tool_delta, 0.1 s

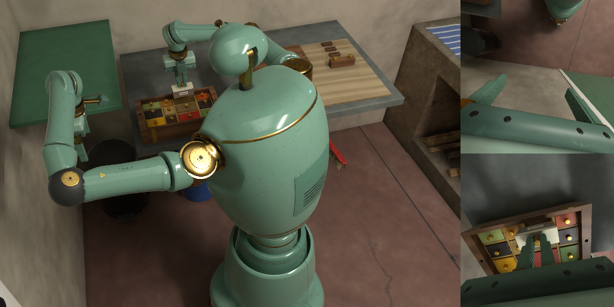R -198 990 1319, 0 100 0, 96 0 27, 12. L -443 896 912, 0 100 0, 18 0 -98, 110. Base. Camera 1124, -1 72 69, 100 2 0

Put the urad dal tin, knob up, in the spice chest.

R500501510500500500488 B500500500
